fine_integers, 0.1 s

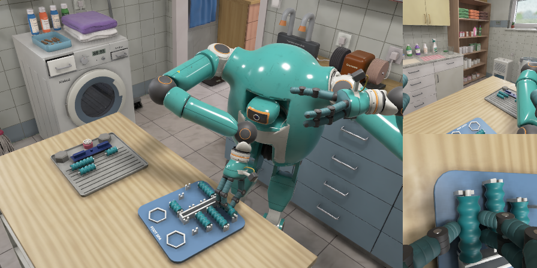R 462 21 53, 47 4 -88, 81 -42 41, 19, tips 0 -19 145, 12 16 146, -12 18 147. L 444 175 453, 46 -88 -7, -89 -46 -3, 126, tips 0 75 145, 12 -74 147, -12 -74 147. Base. Camera 1205 297 855, -73 -38 -56, -47 88 3
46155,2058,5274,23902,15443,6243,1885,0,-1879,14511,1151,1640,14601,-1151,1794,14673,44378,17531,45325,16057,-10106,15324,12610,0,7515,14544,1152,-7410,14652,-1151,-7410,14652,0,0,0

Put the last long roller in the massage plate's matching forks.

46228,2149,4562,23767,15474,5863,425,0,-329,13913,1151,562,14219,-1152,470,14223,44345,17541,45326,16055,-10108,15326,12610,0,7516,14543,1152,-7410,14652,-1151,-7410,14652,-4,-20,-1
